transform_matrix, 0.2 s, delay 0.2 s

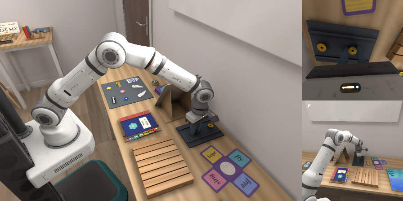R 519 -434 25, -1 0 -100, -99 15 1, 24. Base. Camera -20 -723 669, 53 58 -62, 73 -69 -2
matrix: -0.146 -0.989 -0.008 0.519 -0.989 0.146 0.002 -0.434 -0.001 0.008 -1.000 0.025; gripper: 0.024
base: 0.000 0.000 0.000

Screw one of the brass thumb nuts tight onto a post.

matrix: -0.144 -0.989 -0.008 0.520 -0.990 0.144 0.003 -0.435 -0.002 0.009 -1.000 0.056; gripper: 0.000
